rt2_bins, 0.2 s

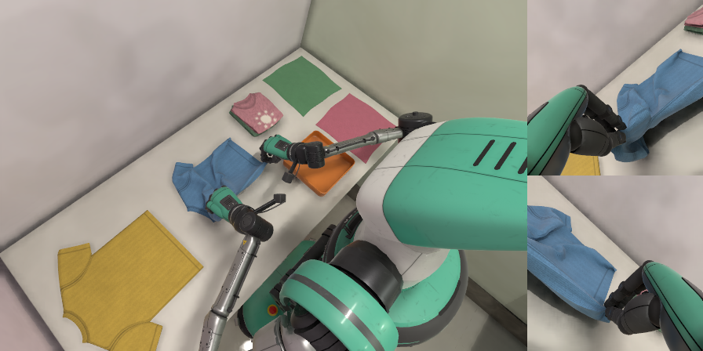R 447 -111 83, 23 2 -97, 96 14 23, 0, tips 15 41 124, 21 51 126, 5 50 126, -12 46 122, -28 49 109. L 405 120 139, 23 -2 -97, -97 8 -23, 0, tips 15 -40 125, 22 -53 126, 4 -51 126, -12 -47 122, -27 -49 109. Base. Camera 140 344 992, 26 -39 -88, -71 -69 10

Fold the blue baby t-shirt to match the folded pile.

0 117 129 120 130 125 128 255 128 128 128 128 128 128 128 128 128 128 128 128 128 128 128 115 128 118 128 124 128 255 128 128 128 128 128 128 128 128 128 128 128 128 128 128 128 128 128 128
